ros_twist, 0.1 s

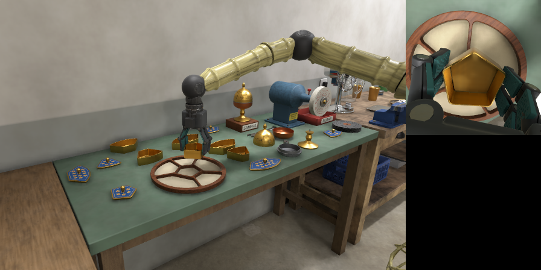R 881 -73 90, 0 0 -100, -100 4 0, 79. Base. Camera 503 832 499, 34 -88 -34, -93 -36 -1

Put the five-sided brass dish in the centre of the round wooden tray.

twist: {linear: {x: 0.021, y: 0.121, z: -0.084}, angular: {x: 0.01, y: 0.00, z: -0.51}}
gripper: {position: 0.069}
cmd_vel: {linear: {x: 0.000, y: 0.000}, angular: {z: 0.00}}
